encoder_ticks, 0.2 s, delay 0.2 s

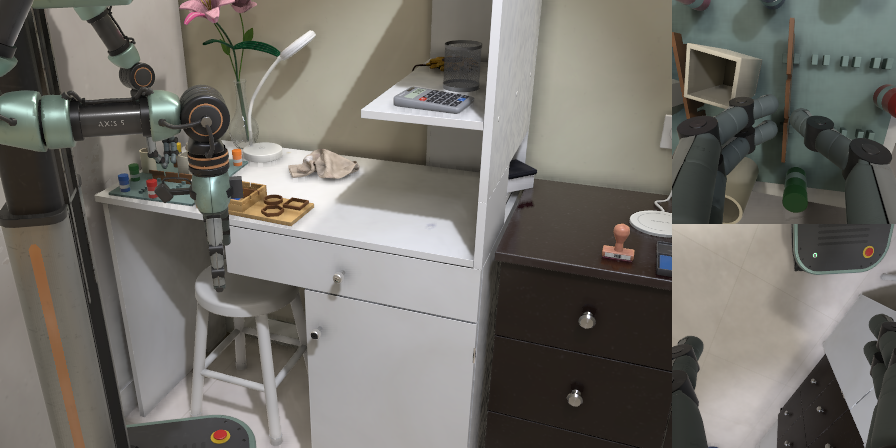R joints -40 9 128 7 -88 -84, 203 -259 942, 0 0 -100, 0 100 0, 126, tips 0 -75 146, 12 74 147, -12 74 147. L joints -58 49 77 79 -15 29, 58 560 820, 19 3 -98, -47 -88 -11, 9, tips 0 14 146, 12 -13 147, -12 -13 147. Torso joints 929. Base. Camera 245 -1255 1462, 13 89 -43, 99 -15 -2
1594,2149,3509,2126,1045,1087,126,0,-75,146,12,74,147,-12,74,147,1391,2603,2929,2945,1876,2381,9,0,14,146,12,-13,147,-12,-13,147,929,0,0,2048

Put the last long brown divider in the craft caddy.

1594,2149,3509,2125,1045,1087,126,0,-75,146,12,74,147,-12,74,147,1422,2580,2884,3016,1863,2279,9,0,14,146,12,-13,147,-12,-13,147,929,0,0,2048
